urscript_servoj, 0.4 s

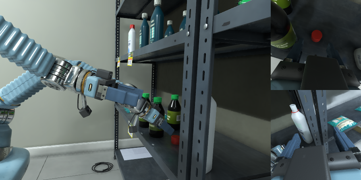R joints 3 8 26 126 -119 61 120, 572 -223 242, 89 -39 -23, -40 -92 0, 94. L joints -35 58 -15 66 -60 35 75, 761 -16 73, 76 12 -64, 16 -99 0, 66. Torso joints 232. Camera 451 -643 307, 27 96 -11, 96 -27 2
servoj([0.0455, 0.1431, 0.4585, 2.2023, -2.0727, 1.0652, 2.0940]) # right
rq_move(0) # right
servoj([-0.6048, 1.0147, -0.2686, 1.1534, -1.0465, 0.6070, 1.3135]) # left
rq_move(76) # left
set_torso([0.232])

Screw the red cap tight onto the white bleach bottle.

servoj([0.0454, 0.1430, 0.4586, 2.2023, -2.0717, 1.0654, 2.0934]) # right
servoj([-0.5889, 1.0360, -0.2569, 1.1155, -1.0364, 0.6092, 1.2916]) # left
